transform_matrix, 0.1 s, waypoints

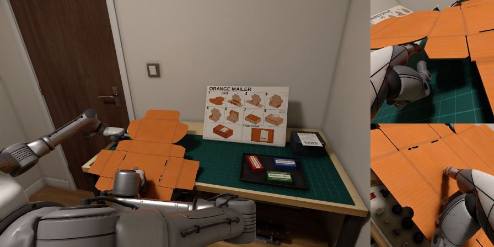R 533 -19 819, 22 5 -97, 90 38 23, 104, tips 6 -32 122, 29 157 103, 2 30 99, -11 34 97. L 788 186 856, 11 -31 -94, -30 89 -33, 0, tips 29 -91 94, 28 -154 105, 5 -43 69, -11 -40 64. Base. Camera -42 -444 1419, 86 30 -41, 29 -95 -7
right matrix: -0.377 0.899 0.224 0.533 0.925 0.376 0.048 -0.019 -0.042 0.226 -0.973 0.819; gripper: 0.104; thumb: 0.006 -0.032 0.122; index: 0.029 0.157 0.103; middle: 0.002 0.030 0.099; ring: -0.011 0.034 0.097
left matrix: -0.947 -0.303 0.107 0.788 -0.321 0.894 -0.314 0.186 0.000 -0.331 -0.944 0.856; gripper: 0.000; thumb: 0.029 -0.091 0.094; index: 0.028 -0.154 0.105; middle: 0.005 -0.043 0.069; ring: -0.011 -0.040 0.064
base: 0.000 0.000 0.000

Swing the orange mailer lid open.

right matrix: -0.375 0.927 0.025 0.529 0.927 0.375 0.001 -0.022 -0.008 0.024 -1.000 0.824; thumb: 0.007 -0.031 0.123; index: 0.028 0.156 0.103; middle: 0.005 0.035 0.101; ring: -0.010 0.034 0.097
left matrix: -0.948 -0.301 0.104 0.788 -0.319 0.895 -0.312 0.185 0.001 -0.329 -0.944 0.857; index: 0.030 -0.156 0.104
